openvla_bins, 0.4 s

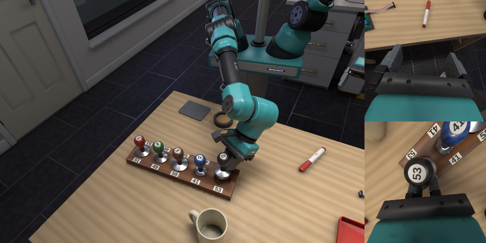R 145 132 768, -38 83 42, -52 -56 64, 17. L 597 -108 832, -50 87 5, -66 -42 63, 94. Camera 716, -9 -71 -70

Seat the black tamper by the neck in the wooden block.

128 136 126 128 126 127 31 128 128 128 128 128 128 255
